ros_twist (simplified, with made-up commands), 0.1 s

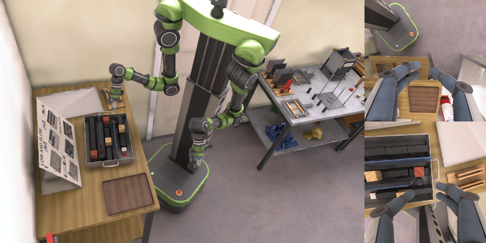R 324 -376 192, 5 -19 -98, -66 -75 12, 42, tips 0 -30 145, 12 29 146, -12 29 147. L 339 222 201, 0 0 -100, 64 77 0, 21, tips 0 20 146, 12 -18 146, -12 -19 147. Base. Camera 1166 472 1484, -60 -27 -76, -56 81 16

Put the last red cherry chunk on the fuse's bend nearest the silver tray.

finished: true
